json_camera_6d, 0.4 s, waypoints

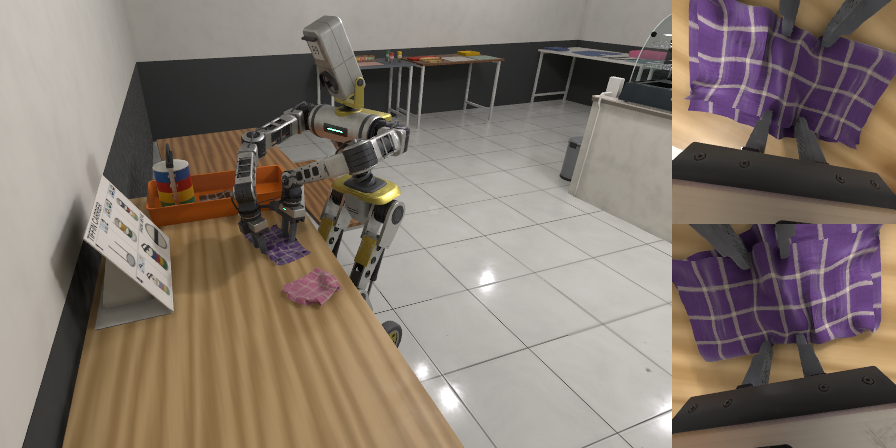R -254 76 1430, 13 82 55, 62 37 -70, 34. L -166 43 1488, -11 91 39, -62 -37 69, 34. Base. Camera 760, 0 -88 -48
{"right": {"position": [-0.254, 0.076, 1.430], "rotation": [0.776, -0.430, 0.461, 0.617, 0.368, -0.695], "gripper": 0.034}, "left": {"position": [-0.166, 0.043, 1.488], "rotation": [-0.772, 0.164, -0.614, -0.625, -0.370, 0.687], "gripper": 0.034}, "base": [0.000, 0.000, 0.000]}

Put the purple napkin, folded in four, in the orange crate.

{"right": {"position": [-0.254, 0.074, 1.429], "rotation": [0.775, -0.432, 0.460, 0.618, 0.368, -0.695], "gripper": 0.044}, "left": {"position": [-0.166, 0.042, 1.487], "rotation": [-0.772, 0.168, -0.613, -0.626, -0.367, 0.688], "gripper": 0.044}, "base": [0.000, 0.000, 0.000]}
